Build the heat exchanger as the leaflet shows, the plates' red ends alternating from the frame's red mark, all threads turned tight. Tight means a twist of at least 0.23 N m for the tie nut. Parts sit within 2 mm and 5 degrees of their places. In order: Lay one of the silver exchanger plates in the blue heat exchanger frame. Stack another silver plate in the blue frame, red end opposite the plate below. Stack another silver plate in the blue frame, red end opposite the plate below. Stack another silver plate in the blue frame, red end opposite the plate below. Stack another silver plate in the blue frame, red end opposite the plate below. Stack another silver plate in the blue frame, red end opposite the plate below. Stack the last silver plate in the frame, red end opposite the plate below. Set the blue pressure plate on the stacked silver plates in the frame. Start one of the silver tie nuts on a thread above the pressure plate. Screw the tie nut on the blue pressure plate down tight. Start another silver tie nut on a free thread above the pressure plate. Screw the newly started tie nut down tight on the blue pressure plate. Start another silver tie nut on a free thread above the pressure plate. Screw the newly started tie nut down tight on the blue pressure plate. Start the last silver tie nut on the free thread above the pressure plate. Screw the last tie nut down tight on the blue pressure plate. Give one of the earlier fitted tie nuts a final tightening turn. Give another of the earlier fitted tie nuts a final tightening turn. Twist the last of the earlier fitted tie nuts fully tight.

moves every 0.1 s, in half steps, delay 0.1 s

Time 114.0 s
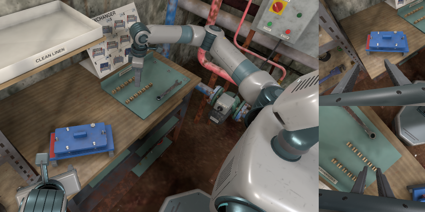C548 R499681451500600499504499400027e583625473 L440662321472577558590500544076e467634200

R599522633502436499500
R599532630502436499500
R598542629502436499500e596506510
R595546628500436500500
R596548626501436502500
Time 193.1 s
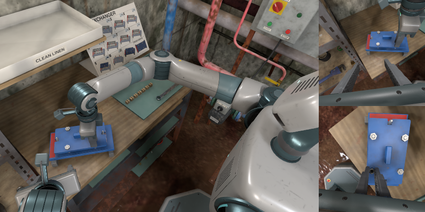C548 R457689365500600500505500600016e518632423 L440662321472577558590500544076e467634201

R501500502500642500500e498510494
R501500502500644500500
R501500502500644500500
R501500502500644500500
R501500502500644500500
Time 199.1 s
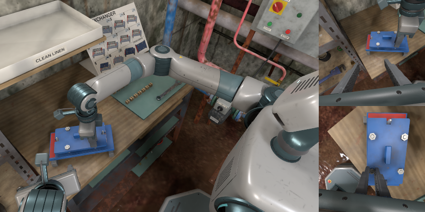C548 R456690365500600500488500599016e518626424 L440662321472577558590500544076e467634201

R504498502500534500500
R504498502500568500500
R504498502500604500500
R503498500500626500500
R503498500500640500500
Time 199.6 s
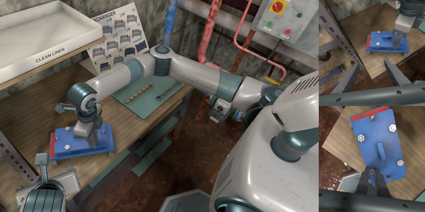C548 R456690365500600500537500593016e518627424 L440662321472577558590500544076e467634201

R503498500500644500500e496502495
R503498500500646500500
R503498500500646500500
R503498500502646499500
R503498500502646499500
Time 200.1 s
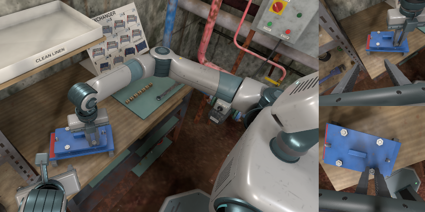C548 R457690365500600500599500514016e518628424 L440662321472577558590500544076e467634201

R503498500502648499500
R501498502502648499500
R501498502502646499500e498504494
R501498502500646500500
R501498502500646500500
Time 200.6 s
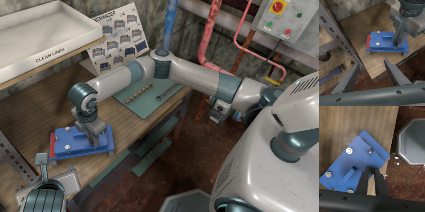C548 R457690365500600500561500421016e518630423 L440662321472577558590500544076e467634201

R501498502500648500500
R501498502502648499500
R501498502502648499500e497510492
R501498502502646499500
R501498502503646500500
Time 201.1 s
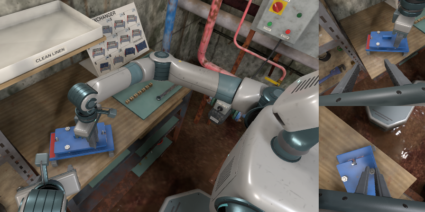C548 R457690365501600500461500408016e518633423 L440662321472577558590500544076e467634201

R501498502503646500500e498508494
R501498502503648500500
R501498502502648499500
R501498502502644499500
R501498502500632500500
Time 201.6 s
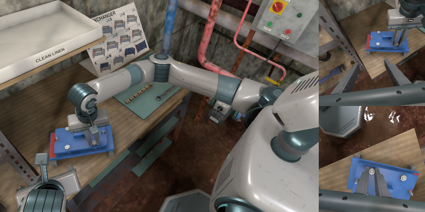C548 R457690364500600500400500498016e518636422 L440662321472577558590500544076e467634201

R502498503500614500500e499510496
R502498503502576499500
R502498503502540499512
hold
R501498502500498500500
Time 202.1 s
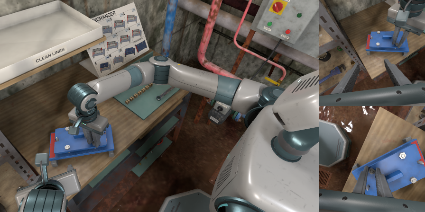C548 R457690365501600500408501540028e518637422 L440662321472577558590500544076e467633201

R503498500500468500500
R503498500500434500500
R503498500500398500500
R503498500498374501500
R503498500498362501500e501484504
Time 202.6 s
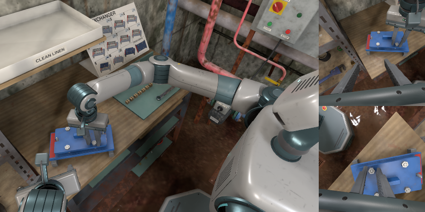C548 R456690365501600500400501491028e518636422 L440662321472577558590500544076e467633201

R503498500500356500500
R503496500500354500500
R503498500500354500500
R503498500500354500500
R503498500500354500500e497484500
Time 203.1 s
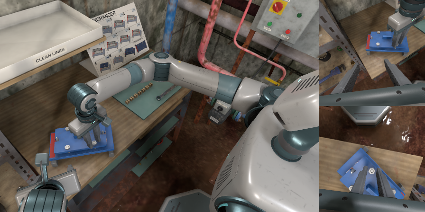C548 R456690365500600500457500410028e518633423 L440662321472577558590500544076e467633201

R503496500500352500500
R503496500500352500500
R503498500497354500500
R503498500499354498500
R504498502500354500500e500492500
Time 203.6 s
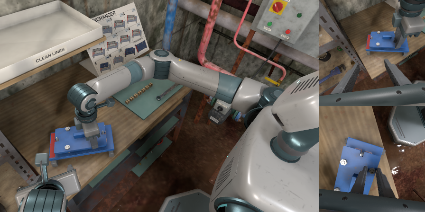C548 R456690365501600500558500418028e518631423 L440662321472577558590500544076e467634201

R503498500500352500500
R503498500498354501500
R503498500498354501500
R501498502498354501500e501492502
R501498502500354500500
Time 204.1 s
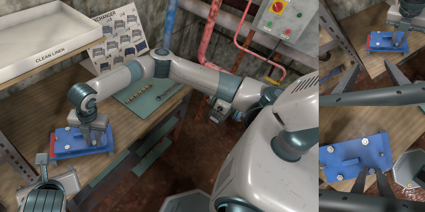C548 R457690365500600500599500510028e518629423 L440662321472577558590500544076e467634201

R503498500500354500500
R503498500500352500500
R503498500498352501500
R503498500498356501500e501494502
R504498502498368501500
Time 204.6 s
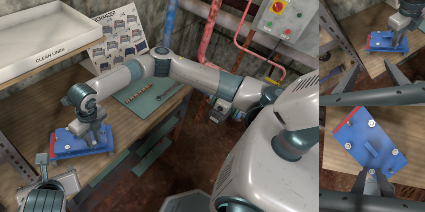C548 R456690365500600500540500591028e518628424 L440662321472577558590500544076e467633201

R503498500500386500500
R503498500500424500500
R503498500500460500472
hold
hold
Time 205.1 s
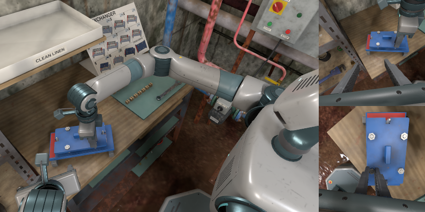C548 R456690365500600500489500599016e518627424 L440662321472577558590500544076e467633200

hold
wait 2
R503498500500534500500
R503498500500568500500
R503498500500604500500
R503498500500626500500
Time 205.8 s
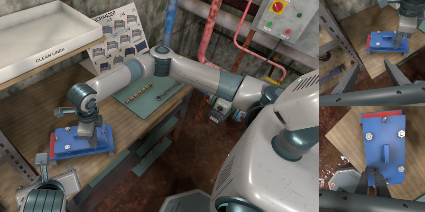C548 R456690365501600500511500599016e518628423 L440662321472577558590500544076e467633201

R504498502500640500500e496504495
R504498502500644500500
R503498500502646499500
R503498500502646499500
R503498500502646499500
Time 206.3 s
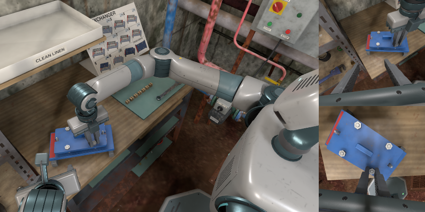C548 R457690365500600500590500544016e518629423 L440662321472577558590500544076e467633201

R503498500502646499500
R503498500502646499500e498510494
R503498500500648500500
R501498502500648500500
R501498502502648499500e498508494
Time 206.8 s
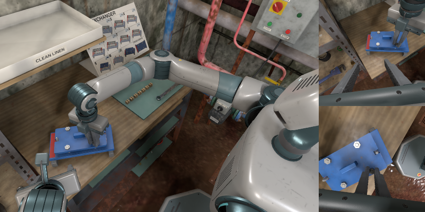C548 R457690365500600500583499444016e518632423 L440662321472577558590500544076e467633200

R501498502502646499500
R501498502503646500500
R501498502503646500500
R501498502501646502500
R501498502501648502500e498514494
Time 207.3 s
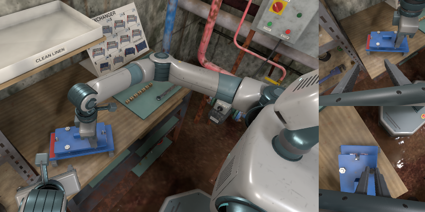C548 R457690365501600500492500400016e518635422 L440662321472577558590500544076e467633200

R501498502501648502500
R501498502503648500500
R501498502503646500500e498516491
R501498502502646499500
R501498502500644500500e498508494
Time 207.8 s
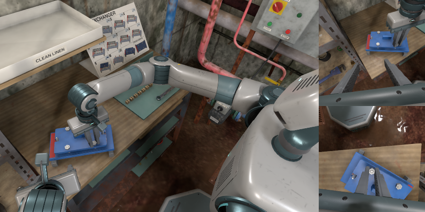C548 R457690364500600500409500458016e518638421 L440662321472577558590500544076e467633201

R501498502500632500500e497488500
R502498503500614500500
R502498503500578500500
R502498503500542500512
hold
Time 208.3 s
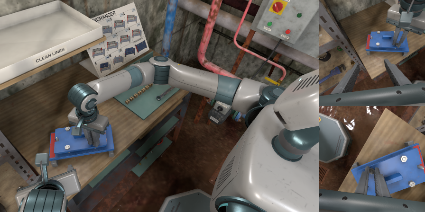C548 R457690364500600500407500536017e518637422 L440662321472577558590500544076e467633201

R503498500500498500500
R503498500500468500500
R503498500500436500500e496486498
R503498500500404500500
R503498500500380500500
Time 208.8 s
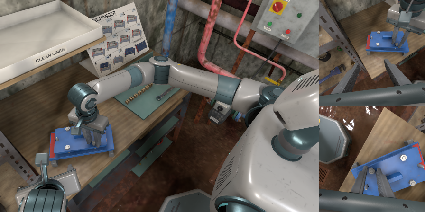C548 R456690365500600500402501519028e518636422 L440662321472577558590500544076e467633201

R503498500500368500500
R503498500500362500500e497482500
R503498500498362501500
R503498500498360501500
R503498500500360500500
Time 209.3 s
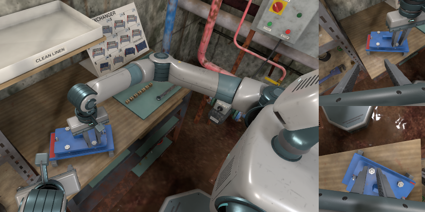C548 R456691365500600500427500431028e518633423 L440662321472577558590500544076e467633201

R503498500500360500500
R503498500500360500500e499488498
R503498500500360500500
R503496500500360500500
R503498500500360500500
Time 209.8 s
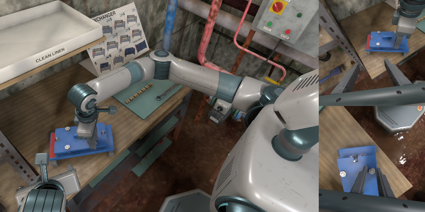C548 R457691365500600500520500402028e518630423 L440662321472577558590500544076e467632200

R503498500500360500500
R503498500500360500500e499490498
R503498500498360501500
R503498500498360501500
R503498500500360500500
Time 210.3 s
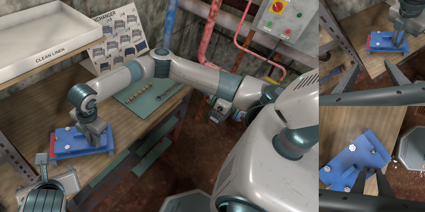C548 R456690365500600500593500464028e518629423 L440662321472577558590500544076e468632200

R503498500500364500500
R503498500500374500500e496490498
R503498500500392500500
R502496503500428500500
R501496502500462500472
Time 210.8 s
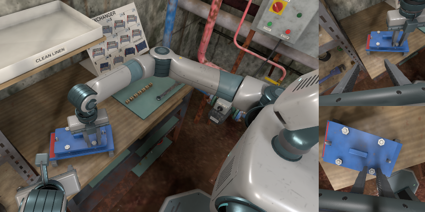C548 R457691365500600500586499551028e518627423 L440663321472577558590500544076e467634201

hold
R503498500
hold
hold
hold
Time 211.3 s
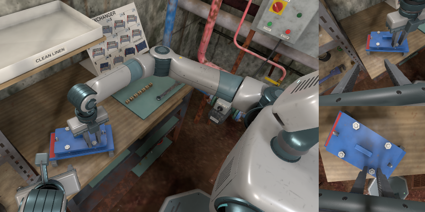C548 R457690365500600501580499560017e518627423 L440662321472577558590500544076e467634201

hold
hold
hold
hold
R503498500500532500500
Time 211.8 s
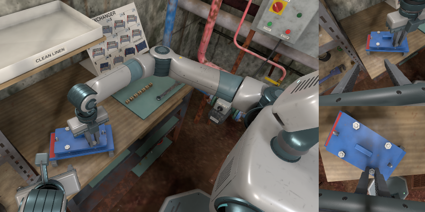C548 R457690365500600500580499560016e518627423 L440662321472577558590500544076e467634201

R503498500500566500500
R503498500500602500500
R503498500500624500500
R503498500500636500500e498504497
R503498500501642502500
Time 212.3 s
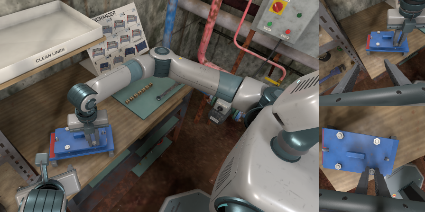C548 R457690365501600500600499507016e518628423 L440662321472577558590500544076e467634201

R503498500501644502500
R501498502501644502500
R501498502501644502500
R501498502501646502500
R501498502501646502500e499508496
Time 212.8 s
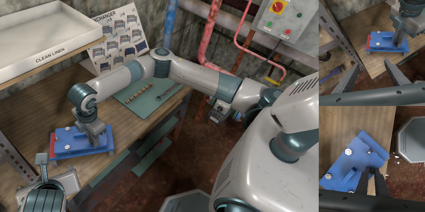C548 R457691365501600499550499413016e518630424 L440662321472577558590500544076e467635201

R501498502503646500500
R501498502503646500500
R501498502503642500500e499508496
R501498502502622499500
R501498502502598499500
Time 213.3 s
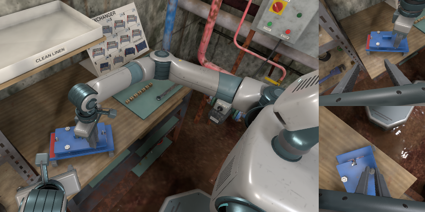C548 R457691365500600500463500407016e518632423 L440662321472577558590500544076e467633201

R501498502500562500500
R501498502500534500500
hold
hold
hold
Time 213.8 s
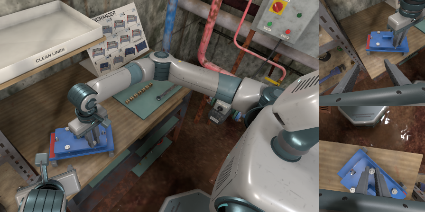C548 R457691365501600499434500424017e518633423 L440662321472577558590500544076e467634201

hold
R501498502501506502513
hold
hold
hold
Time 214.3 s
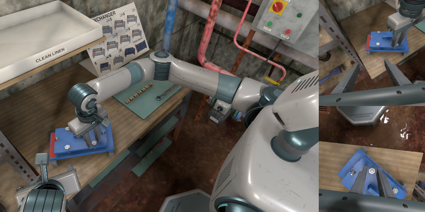C548 R456691365500600500433500426030e518633423 L440662321472577558590500544076e467634201

R503496500
hold
R503494500500492500500
R503492500500478500500
R503486500500452500500
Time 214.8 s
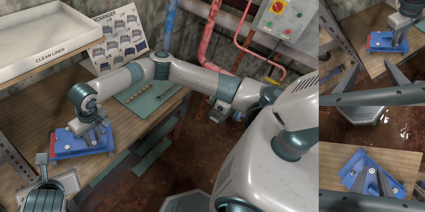C548 R456690365500600500436500423030e518632423 L440662321472577558590500544076e467633201

R503476500500424500500e496476498
R503468500500400500500
R502464503500384500500
R500466510500376500500
R497470520500374500500
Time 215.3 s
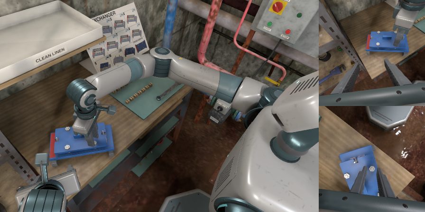C548 R456684365500600500499500400030e518627423 L440662321472577558590500544076e467634201

R496478531500372500500
R494484542500372500500e511486517
R492490549500372500500e513486520
R490494553500372500500e512488519
R489498551500370500500e509492516
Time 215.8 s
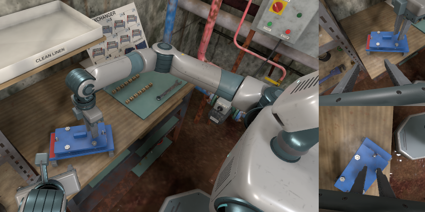C548 R454682373500600500579500439030e520624427 L440662321472577558590500544076e467634201

R489498551500370500500
R490498550500370500500
R491500547498372501500
R493506540500372503500
R496514531500372503500e504504509
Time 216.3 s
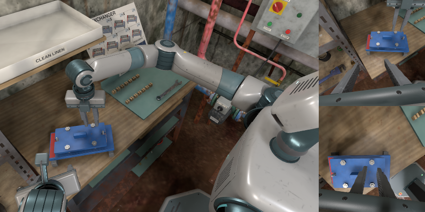C548 R452682383500600500596500527030e522624430 L440662321472577558590500544076e467634201

R499520521501370502500e504504505
R500524513500372500500e500506500
R502526506500380500500
R502530503500396500500
R503526500500422500500
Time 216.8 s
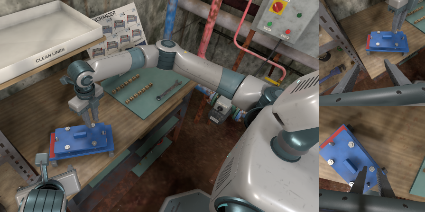C548 R451687386500600500541500591030e523625432 L440662321472577558590500544076e467634201

R503520500500452500500
R503512500500474500500
R503506500
R503502500498496501471
hold
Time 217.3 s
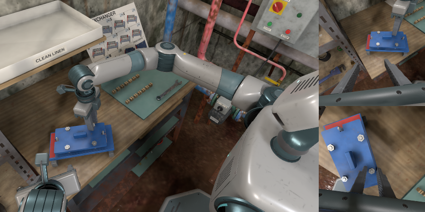C548 R451690386500600500519500598016e523627432 L440662321472577558590500544076e467634201

hold
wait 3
R503498500500532500500
R503498500500566500500
R503498500500602500500
R503498500500622500500e496504495
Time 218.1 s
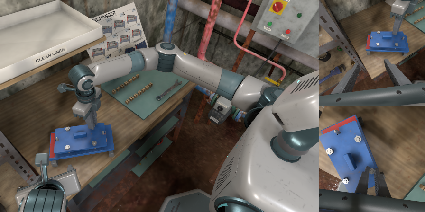C548 R451690386500600500540500591016e523628432 L440662321472577558590500544076e467634201

R503498500500634500500
R503498500500638500500
R503498500500630500500
R503498500500618500500e496504495
R503498500500600500500
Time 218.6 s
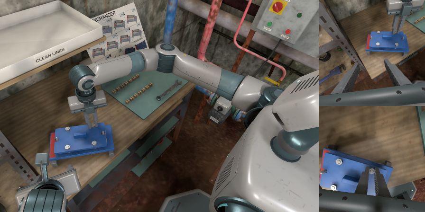C548 R451690386500600500598500522016e523629432 L440662321472577558590500544076e467634201

R503498500500588500500
R503498500500578500500
R503498500500576500500
R503498500500574500500
R503498500500574500500
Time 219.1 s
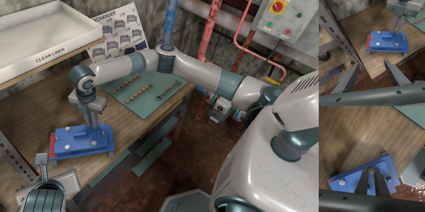C548 R451690386500600500593500463017e523630432 L440662321472577558590500544076e467634201

R503498500500488500500
hold
R503498500500460500500
hold
hold
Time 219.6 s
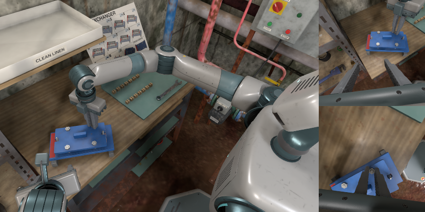C548 R451690386500600500593500463016e523631431 L440662321472577558590500544076e467634201

R503498500500512500500
R502498503500524500500
R502498503500526500500
hold
hold
